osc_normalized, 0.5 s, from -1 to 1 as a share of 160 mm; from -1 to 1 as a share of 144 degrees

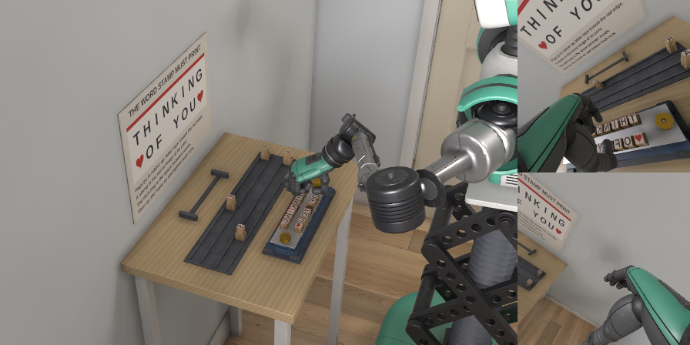R 441 -178 1278, 0 0 -100, 100 0 0, 96, tips 15 -12 123, 21 106 124, 4 106 125, -13 107 122, -28 104 102. L 427 206 910, 2 0 -100, -97 -26 -2, 18, tips 17 -24 107, 17 -71 108, 6 -43 74, -10 -40 66, -21 -39 60. Base. Camera 45 1426 1939, 30 -74 -60, -92 -38 0

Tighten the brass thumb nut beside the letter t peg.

[0.000, 0.000, 0.000, 0.000, 0.000, 0.000, -1.00, 0.000, 0.000, 0.000, 0.000, 0.000, 0.000, 0.000, 0.000, 0.000, 0.000, 0.000, 0.000, 0.000, 0.000, 0.000, -0.014, -0.488, -0.078, 0.002, -0.003, 0.272, 0.61, 0.000, 0.000, 0.000, 0.000, 0.000, 0.000, 0.000, 0.000, 0.000, 0.000, 0.000, 0.000, 0.000, 0.000, 0.000, 0.000, 0.000, 0.000]
